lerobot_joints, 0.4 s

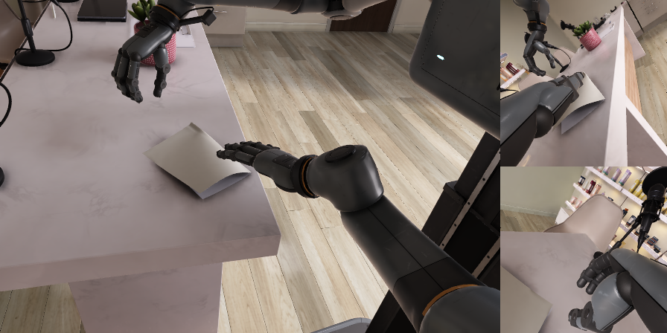R joints -18 61 16 111 86 -57 -24, 476 -439 1045, 6 16 -99, 90 43 12, 33, tips 17 22 124, 26 71 125, 6 72 125, -15 72 121. L joints 55 28 -106 112 -16 -38 79, 308 -183 955, 13 -27 -95, -34 89 -30, 28, tips 57 -103 74, 33 -143 96, 6 -153 101, -22 -144 97. Torso joints 811. Camera 554 279 1419, -33 -72 -62, -93 35 9
{"right_j1.pos": -17.7, "right_j2.pos": 60.8, "right_j3.pos": 15.6, "right_j4.pos": 110.6, "right_j5.pos": 86.0, "right_j6.pos": -57.4, "right_j7.pos": -23.5, "right_grip.pos": 34, "right_thumb_x.pos": 16.9, "right_thumb_y.pos": 22.1, "right_thumb_z.pos": 123.6, "right_index_x.pos": 25.8, "right_index_y.pos": 71.5, "right_index_z.pos": 124.5, "right_middle_x.pos": 5.6, "right_middle_y.pos": 71.7, "right_middle_z.pos": 124.6, "right_ring_x.pos": -14.8, "right_ring_y.pos": 71.9, "right_ring_z.pos": 121.2, "left_j1.pos": 55.1, "left_j2.pos": 28.1, "left_j3.pos": -105.6, "left_j4.pos": 111.6, "left_j5.pos": -15.7, "left_j6.pos": -38.3, "left_j7.pos": 78.7, "left_grip.pos": 29, "left_thumb_x.pos": 57.4, "left_thumb_y.pos": -103.2, "left_thumb_z.pos": 73.7, "left_index_x.pos": 33.3, "left_index_y.pos": -142.7, "left_index_z.pos": 96.2, "left_middle_x.pos": 5.6, "left_middle_y.pos": -153.1, "left_middle_z.pos": 101.3, "left_ring_x.pos": -21.9, "left_ring_y.pos": -144.1, "left_ring_z.pos": 96.9, "t1.pos": 811.4}

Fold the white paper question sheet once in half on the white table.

{"right_j1.pos": -17.5, "right_j2.pos": 60.7, "right_j3.pos": 15.4, "right_j4.pos": 110.3, "right_j5.pos": 86.1, "right_j6.pos": -57.4, "right_j7.pos": -23.8, "right_grip.pos": 35, "right_thumb_x.pos": 17.0, "right_thumb_y.pos": 22.3, "right_thumb_z.pos": 123.9, "right_index_x.pos": 25.8, "right_index_y.pos": 71.0, "right_index_z.pos": 125.0, "right_middle_x.pos": 5.6, "right_middle_y.pos": 72.0, "right_middle_z.pos": 125.0, "right_ring_x.pos": -15.2, "right_ring_y.pos": 72.2, "right_ring_z.pos": 121.2, "left_j1.pos": 57.2, "left_j2.pos": 10.3, "left_j3.pos": -103.6, "left_j4.pos": 93.9, "left_j5.pos": -10.2, "left_j6.pos": -41.4, "left_j7.pos": 78.9, "left_grip.pos": 29, "left_thumb_x.pos": 57.4, "left_thumb_y.pos": -103.3, "left_thumb_z.pos": 73.7, "left_index_x.pos": 33.6, "left_index_y.pos": -143.3, "left_index_z.pos": 95.6, "left_middle_x.pos": 5.6, "left_middle_y.pos": -153.0, "left_middle_z.pos": 101.4, "left_ring_x.pos": -21.7, "left_ring_y.pos": -143.8, "left_ring_z.pos": 97.2, "t1.pos": 811.9}
